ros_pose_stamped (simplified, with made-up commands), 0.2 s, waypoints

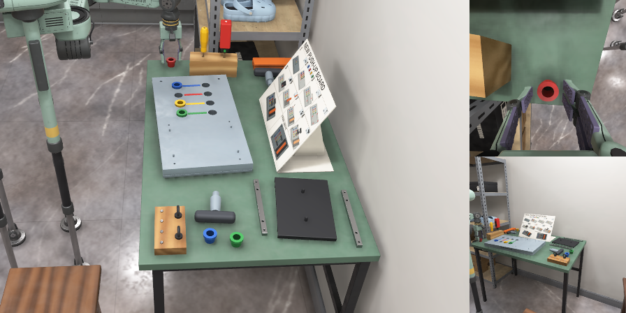R 615 168 42, 0 0 -100, -98 19 0, 54. Base. Camera 90 -1765 1197, 31 70 -64, 93 -35 6
pose: {position: {x: 0.6153, y: 0.1678, z: 0.0418}, orientation: {x: -0.638, y: 0.770, z: 0.000, w: 0.001}}
gripper: {position: 0.0543}
base: {forward: 0.0000, left: 0.0000, turn_left: 0.000}

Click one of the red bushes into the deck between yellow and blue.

pose: {position: {x: 0.6153, y: 0.1677, z: 0.0419}, orientation: {x: -0.635, y: 0.773, z: -0.001, w: 0.000}}
gripper: {position: 0.0243}
base: {forward: -0.0004, left: 0.0003, turn_left: 0.000}
